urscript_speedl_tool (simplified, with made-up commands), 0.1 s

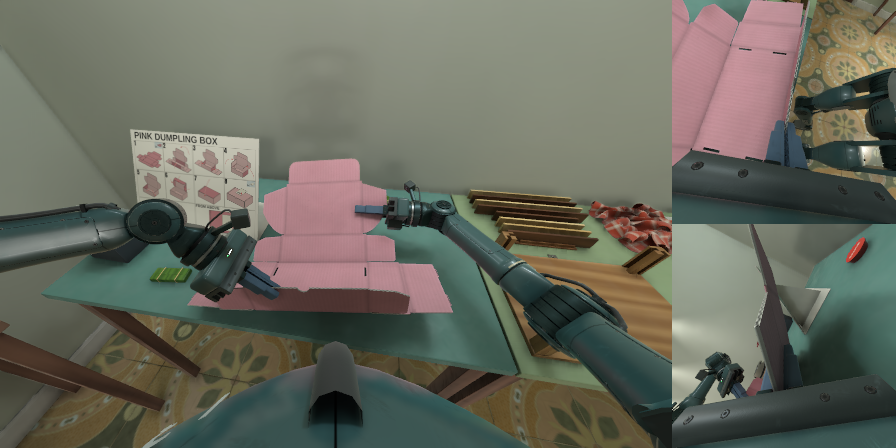R 63 379 476, -99 4 16, 13 80 58, 2. L -119 370 226, 65 76 -9, -8 -4 -100, 2. Base. Head 0 42. Camera 509, 0 67 74, 100 0 0

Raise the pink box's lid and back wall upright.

right: speedl(in_tool([-0.017, -0.062, -0.009, 0.12, 0.08, -0.69]), a=5)
right: rq_move(255)
left: speedl(in_tool([-0.005, -0.024, 0.005, -0.03, -0.09, 0.02]), a=5)
left: rq_move(255)
set_base([0.000, 0.000, 0.00])
set_head([0.00, 0.00])
